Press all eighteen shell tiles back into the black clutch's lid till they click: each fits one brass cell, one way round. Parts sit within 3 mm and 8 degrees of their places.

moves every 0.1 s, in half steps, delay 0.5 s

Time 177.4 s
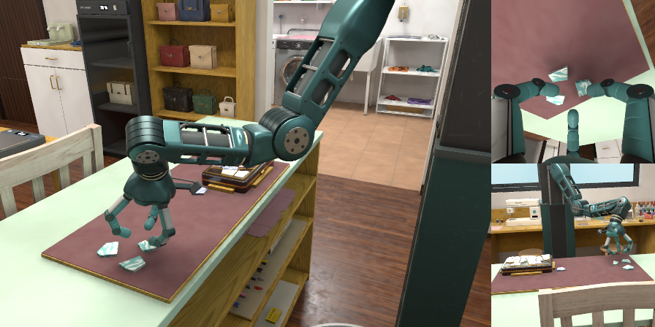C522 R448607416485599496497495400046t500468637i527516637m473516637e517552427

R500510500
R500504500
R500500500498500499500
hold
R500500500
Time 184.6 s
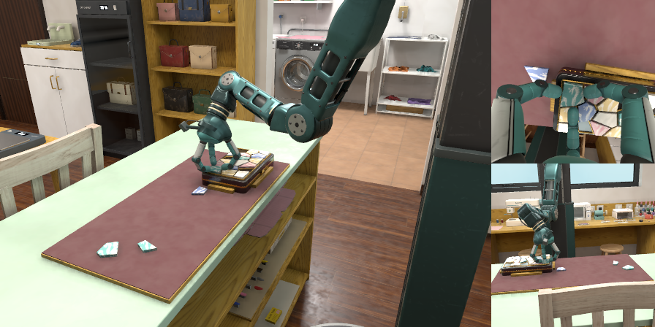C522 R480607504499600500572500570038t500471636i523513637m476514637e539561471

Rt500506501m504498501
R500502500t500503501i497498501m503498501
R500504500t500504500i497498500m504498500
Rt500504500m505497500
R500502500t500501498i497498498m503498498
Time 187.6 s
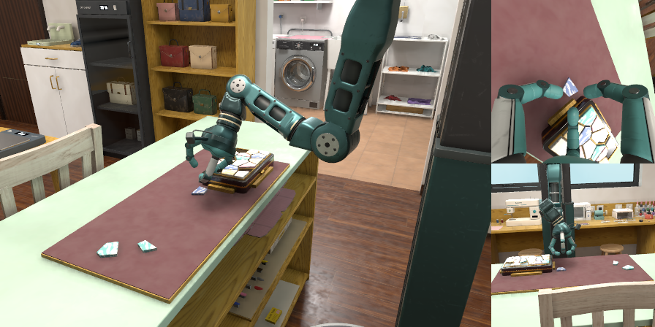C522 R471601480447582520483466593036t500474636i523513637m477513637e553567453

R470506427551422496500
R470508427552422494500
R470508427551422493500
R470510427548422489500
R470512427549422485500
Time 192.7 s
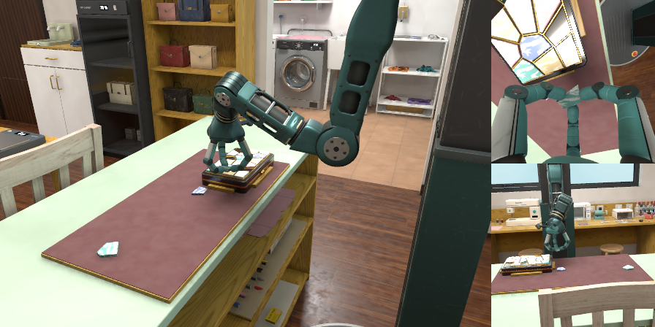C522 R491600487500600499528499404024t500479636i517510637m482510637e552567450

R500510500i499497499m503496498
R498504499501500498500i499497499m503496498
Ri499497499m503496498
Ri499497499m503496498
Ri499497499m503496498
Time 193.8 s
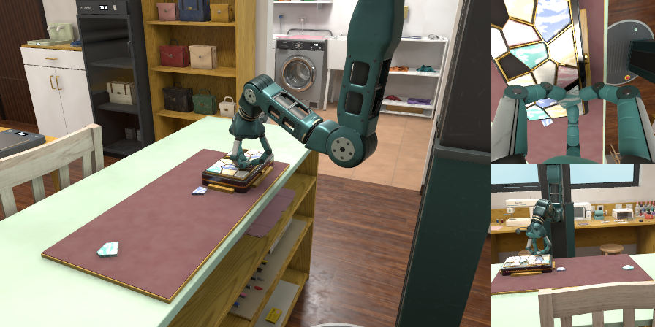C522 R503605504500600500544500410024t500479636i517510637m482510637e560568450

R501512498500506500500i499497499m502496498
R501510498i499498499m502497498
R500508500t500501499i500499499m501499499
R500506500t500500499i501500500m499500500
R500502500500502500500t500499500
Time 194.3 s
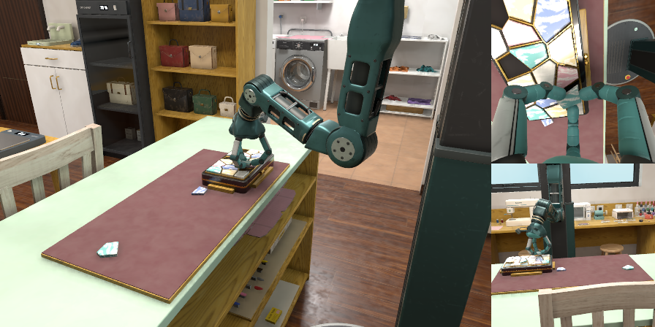C522 R503605504500600500543500410024t500479636i517510637m482510637e560568449

Rt500498500i502501500m498501500
R499496502t500497500i502501500m498501500
R500490500t500501501i499499500m501499500
R497488501t500506501i495497500m505497500
R493494503m505497500
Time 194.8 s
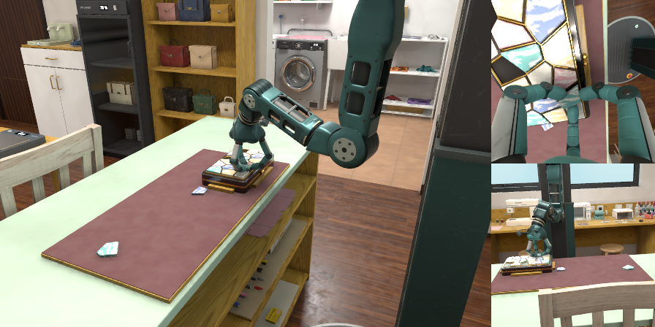C522 R503608504500600500541500409025t500479636i517510637m482510637e561568449

R493498503t500505500i495497500m505497500
Rt500504500i495497500m505497500
R500502500t500504500i495497500m505497500
R500504500t500504499
Ri499499499m501500499
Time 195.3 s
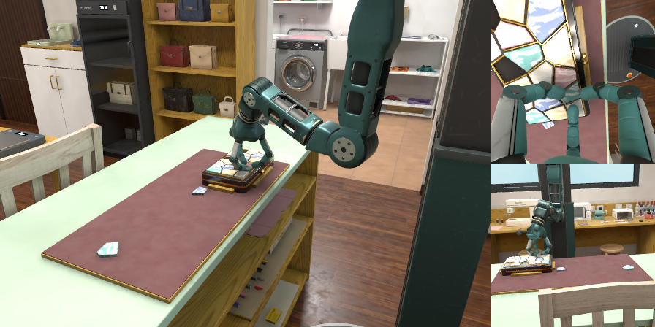C522 R503606504500600500540500408021t500480637i516509637m483510637e560568450

R500502500t500502498i497498497m503498497
R500504500t500503500i500500499m501499500
Rt500501500i498499499m502499499
R503508499t500501499i497499499m503499499
R504514498t500500501i501501501m500500501
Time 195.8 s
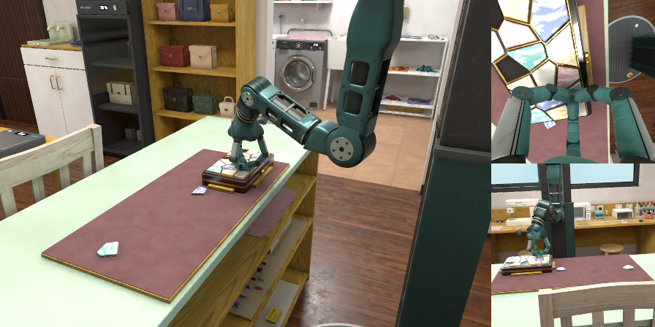C522 R502606504500600500540500408007t500487637i509505637m490506637e559568450

R502518497t500501501
R503520495t500499502
R505524496t500500501i499499500m501499500
Rt500501500i498499499m502499499
R505520496
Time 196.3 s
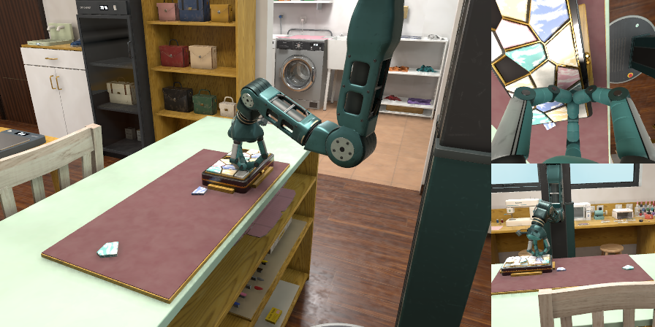C522 R502608504500600500540500408002t500489635i507504635m492505635e560568449

Ri498499500
hold
R504506498498500499500t500497501i501501501m499500501
R501488498500500500500t500487504i510506502m491505502
R489472488500498500500t500480502i518511502m483510502
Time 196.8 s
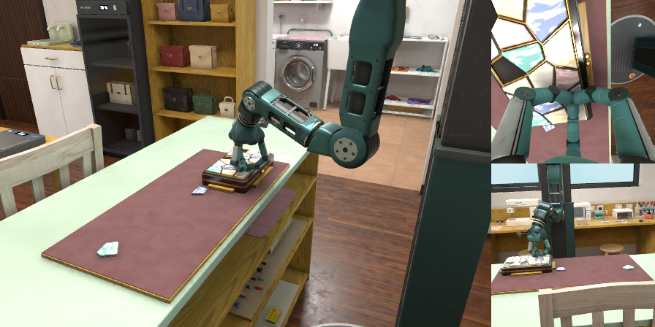C522 R502608504499600501540502408002t500490634i507504634m492505634e561568449

R471462468500494500500t500481502i518511502m482510502
R450466442500488500500t500489500
R428476417500482500500
R416486407500480500500t500499499
R414494403498480499500
R415498401498480499500
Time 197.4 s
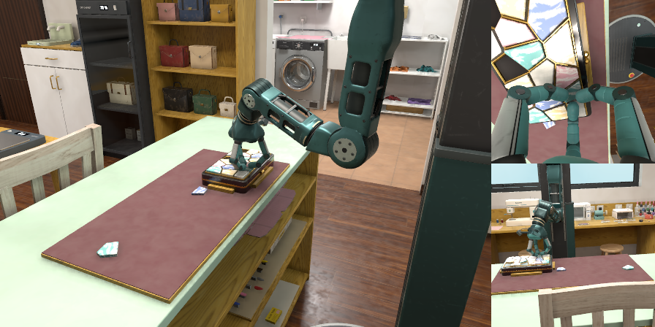C522 R501605502499600501541501409028t500475637i519511636m481511636e559568450

R416502402498480499500
R416504402497480501500
R414506403497480501500
R414508403497480501500
R415510404497480501500
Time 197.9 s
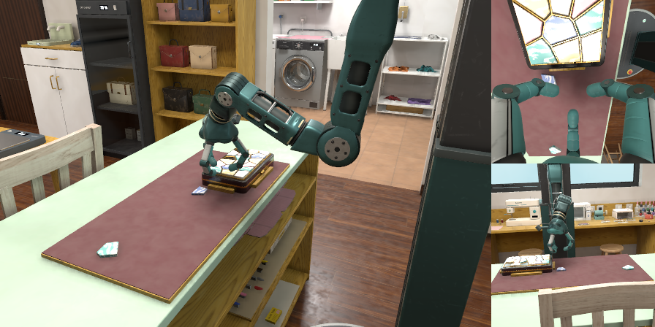C522 R482600482499600501555502416047t500468636i527516637m473516637e552567450

R415512404499480502500
R415516404499480502500
R417522405499480502500
R417528408499480502500
R434532426497484501500
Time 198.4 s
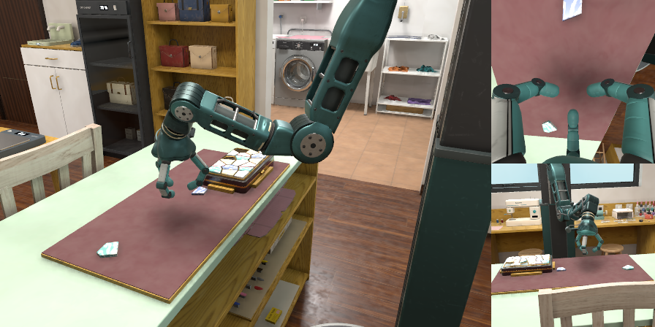C522 R456601452500600501571500429047t500468636i527516637m473516637e530561444

R456534451497490501500
R477528477
R493518496498498503500
R499510502
hold
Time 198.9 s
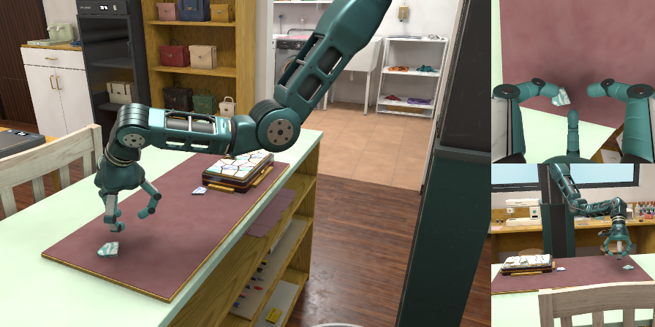C522 R435607428501600501582500443047t500468636i527516637m473516637e513551434

hold
hold
hold
R502518501
R502532501t500502501i497498500m503498500
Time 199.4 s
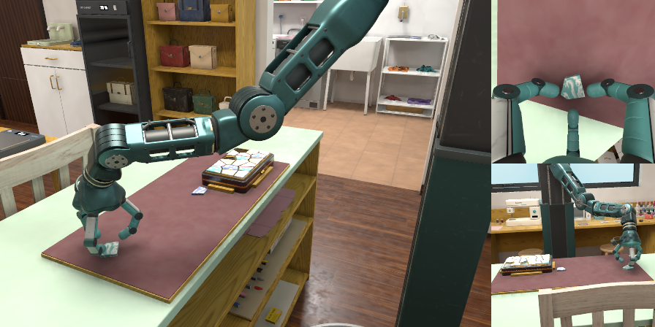C522 R429613422500600499585500447047t500468636i527516637m473516637e507545431

R500530500t500504501i495497500m505497500
R498520499502500501500t500504500
R500510500t500506500i495497500m505497500
R500502500500500500500i495497500m505497500
Rt500499500i499500500m501500500
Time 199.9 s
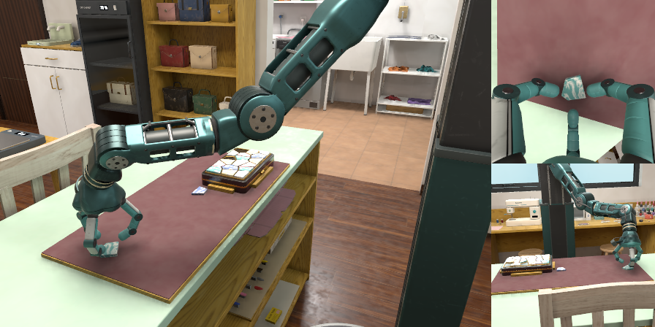C522 R429616422500600499585500447047t500468636i527516637m473516637e506544431

Rt500501498i497498497m503498497
Ri496498497m504498497
Rt500504498
R500498500t500503499
R500490500
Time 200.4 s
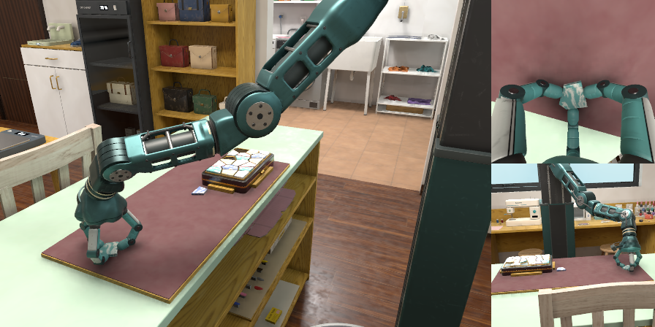C522 R429619422500600500585500447035t500474637i522513637m478513638e505543430

R501480503500504500500
R510470514500518500500
R519464530500536500500
R528466548500560500500
R536468565500580500500
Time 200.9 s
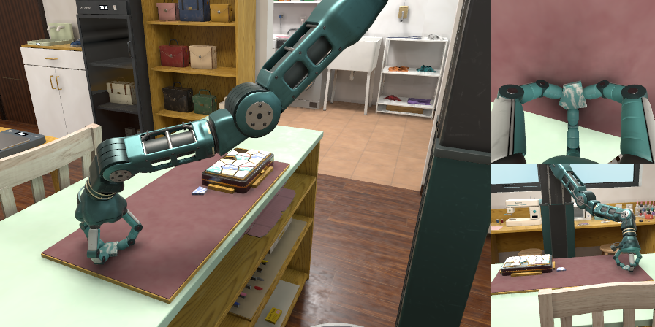C522 R429619422500600500585500447035t500473636i522513636m478512636e505544430

R538474572499590502500
R540478573497592508500
R541482571494590520500
R543484568491586530500
R543486565486582542500
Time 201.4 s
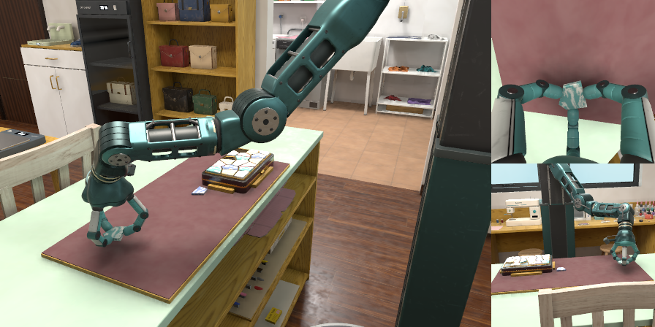C522 R434611430499600500561500421035t500473636i522513636m478512636e509548434

R541488564484578549500
R541490564480576551500
R541492564476576549500
R540492566471576543500
R541492569465576537500
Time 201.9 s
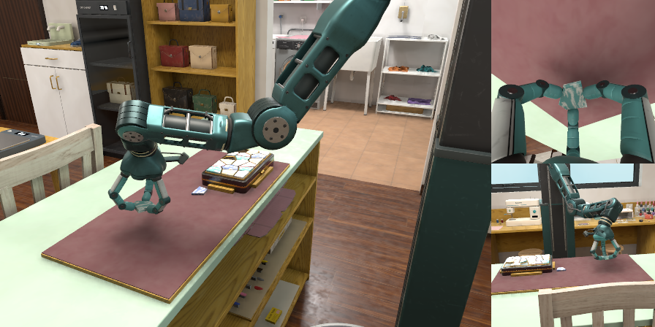C522 R445605449479598499482495402035t500473636i522513636m478512636e521557442

R541492571462576532500
R543490572459576528500
R542490574457576524500
R540492573457574521500
R540494573455574523500
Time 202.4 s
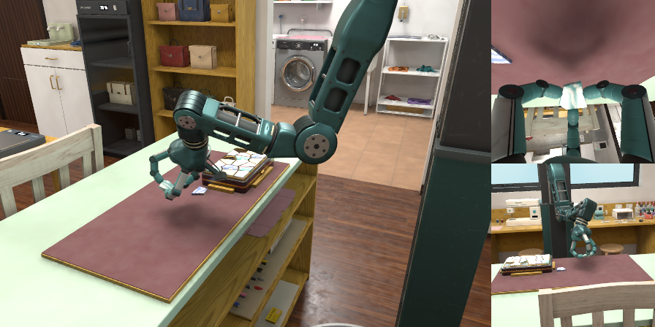C522 R455602467440579510432456442035t500473636i522513636m478512636e543565449

R542494574455574523500
R542494574454574522500
R542494574453574519500
R540494573454574517500
R538496572454576515500
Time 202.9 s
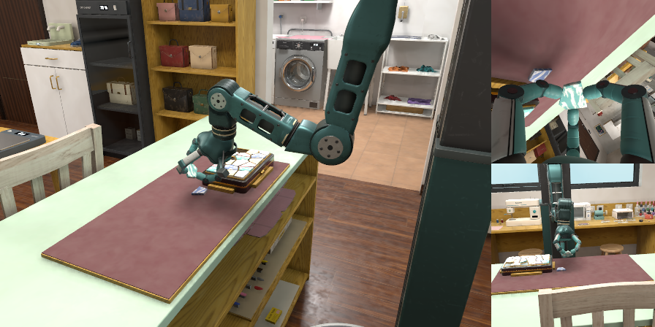C522 R467599487434571527432429520035t500473636i522513636m478512636e551567452

R538498572453576512500
R537498573451578508500
R537498573450578502500
R535500570449576497500
R533502566447576486500
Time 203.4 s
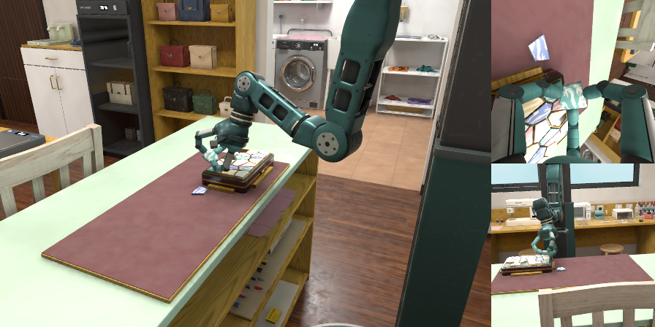C522 R479597508445574539484444582035t500473636i522513636m478512636e553567457

R531504565444576479500
R531508565446576476500
R531512562455572474500
R524518547471558483500
R518522531488540492500
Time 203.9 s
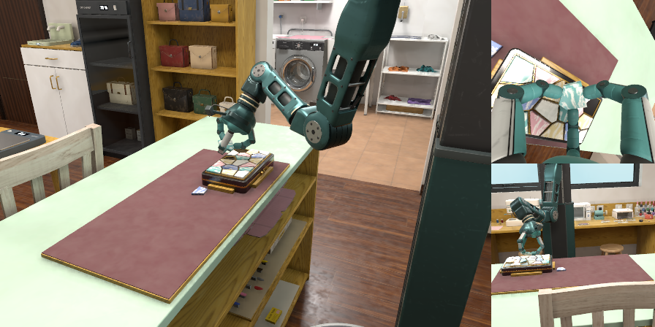C522 R490598527471590532551487585035t500473636i522513636m478512636e547562473

R510520514498520499500
R503514502
hold
R498504499
hold
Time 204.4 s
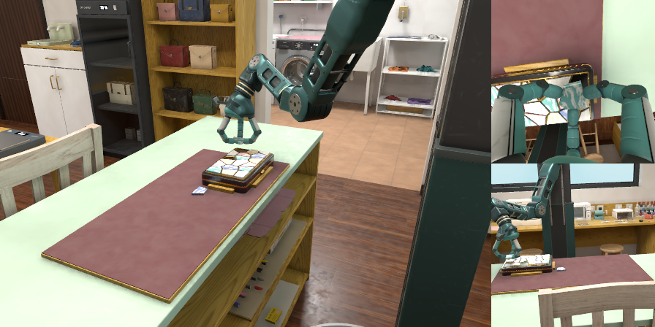C522 R498601541499600501590500543035t500473636i522513636m478512636e542554489

hold
hold
R501506498
R501512498500498500500
R500512500
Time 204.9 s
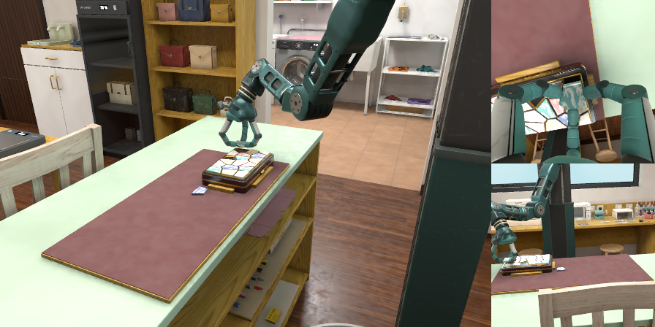C522 R499604543500600500594500535035t500473636i522513636m478512636e543554489

R499508502t500502499i497498499m502498499
R500506500t500501500i499499500m501499500
Rt500499500i501500500m499500500
Rt500498500i501501500m499501500
Rt500498500i502501500m498501500
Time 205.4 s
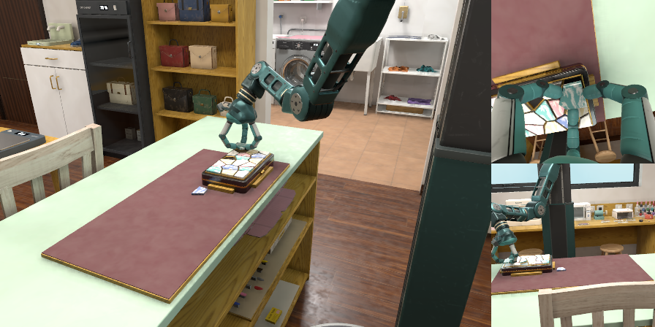C522 R499606543500600500593500536035t500473636i522513636m478512636e543554489

R500496500t500497500i502501500m498501500
R500490500t500504500i497498500m503498500
R499490502t500511500i492495500m506496500
R496494502t500504500i498499500m502499500
Rt500502499i497498498m503498498
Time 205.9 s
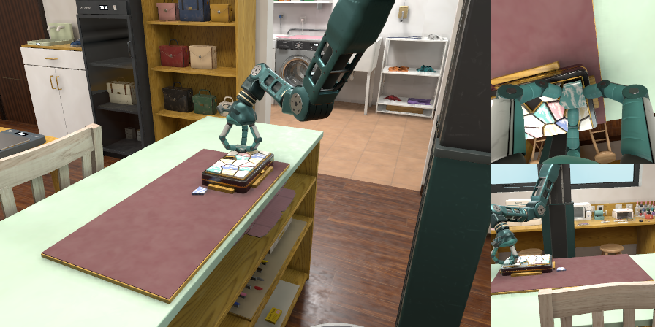C522 R499607543500600500593500536038t500471637i523513637m477513637e543554489

Rt500499500i498499500m502499500
R500502500t500503500i496498500m504498500
R500504500t500504501i496498501
R500504500t500505500m503498500
Rt500500499i499499500m501500500
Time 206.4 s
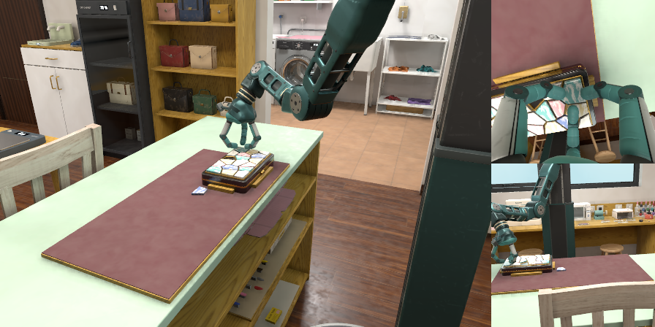C522 R498606543500600500593500536029t500477636i520511636m480511636e543554490

R500502500t500502498i496498497m504498498
R501506498t500501500i499500500m501499500
R501512498t500501500i498499499m502499499
R502518497t500502500i497499499m502499499
R502520497t500501501i501501501m500500501
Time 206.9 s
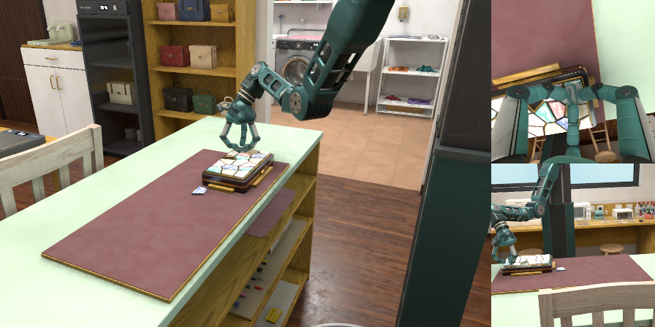C522 R498606543500600500593500536020t500481636i515509637m484509636e543554490

R503526495t500499501i501500501
R505526496t500501500i499499500m501499500
hold
R505524496
hold
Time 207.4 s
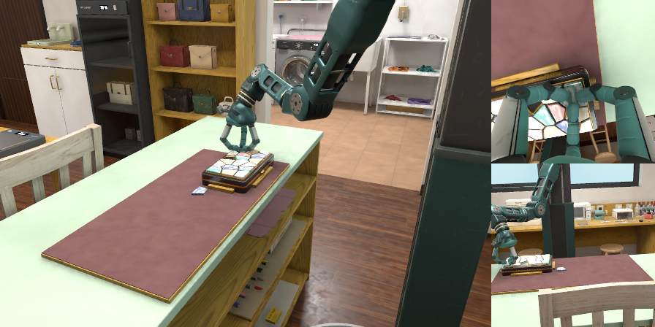C522 R498608543499600501593500536014t500483635i512507635m487508634e543554489

R503520495
R502502497498500499500t500496502i503502502m497502502
R501480498500498500500t500489503i511506503m490506503
R496458495503484502500t500485503i515509503m485509503
R490446486509466504500t500499502i504502502m497502502
R486454474530446513500t500499501i503502501m497502501
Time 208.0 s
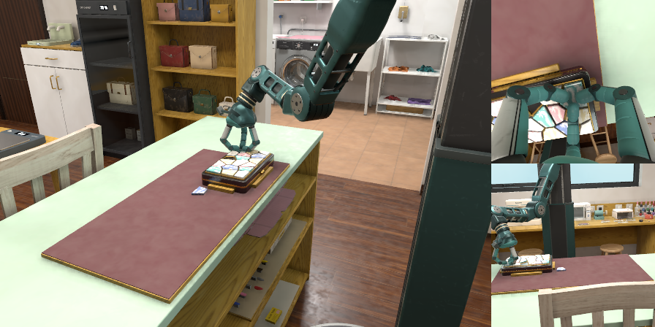C522 R498609543499600501593501536013t500484633i512507633m488507633e543554489

R485468466552430523500t500495500i505503500m495503500
R484478463564424524500t500489505i512507507m488507508
R484482463570422518500t500484514i513508514m485509515
R483488462569422505500t500485514i510506512m490506512
R478490461568422493500t500490509i508505508m492504508
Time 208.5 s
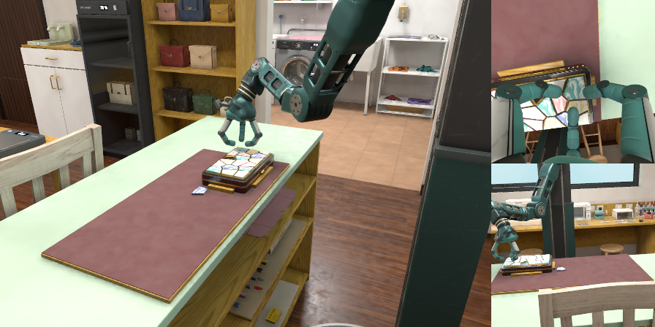C522 R497600541495600507585500552034t500474637i522513637m478513637e544556486

R475492459564420480500
R473494458561420471500
R473496458557422462500
R473498458555422458500i500500501
R473498458553424454500
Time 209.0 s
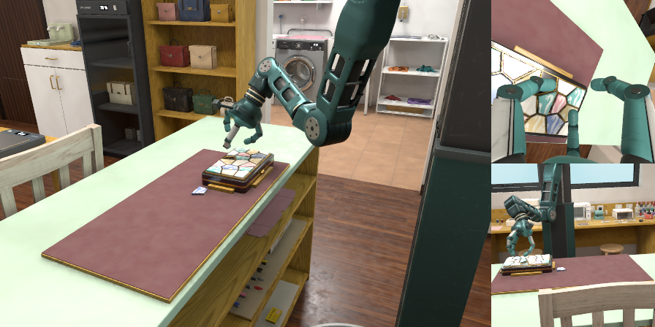C522 R492594532461579548531462587069t500456651i536521650m463521650e552565465

R473500458552424451500
R472504459549424449500
R474506460544422445500
R474506460538420444500
R473508462530420441500
